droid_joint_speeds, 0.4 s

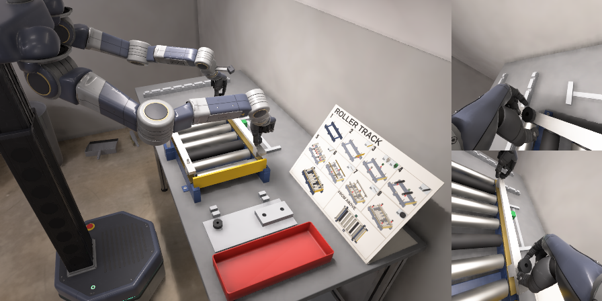R joints 36 73 -78 39 100 -61 -58, 666 -273 138, 1 -1 -100, 64 77 0, 15, tips 15 26 124, 15 66 125, 7 45 63, -10 43 56, -22 42 51. L joints 3 65 -64 48 18 -87 85, 663 110 131, -1 0 -100, -70 -71 1, 32, tips 15 -14 124, 15 -79 125, 6 -43 74, -10 -40 66, -22 -39 59. Torso joints 640. Base. Camera 233 -1084 794, 28 74 -61, 93 -36 -1

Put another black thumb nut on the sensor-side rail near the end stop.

[-0.02, -0.03, 0.01, -0.05, 0.00, 0.02, -0.04, 1.00, 0.000, 0.000, 0.000, 0.000, 0.000, 0.000, 0.000, 0.000, 0.000, 0.000, 0.000, 0.000, 0.000, 0.000, 0.000, 0.00, 0.00, 0.00, 0.00, 0.00, 0.00, 0.00, 0.66, 0.000, 0.000, 0.000, 0.000, 0.000, 0.000, 0.000, 0.000, 0.000, 0.000, 0.000, 0.000, 0.000, 0.000, 0.000, 0.000, 0.000, 0.000, 0.000]
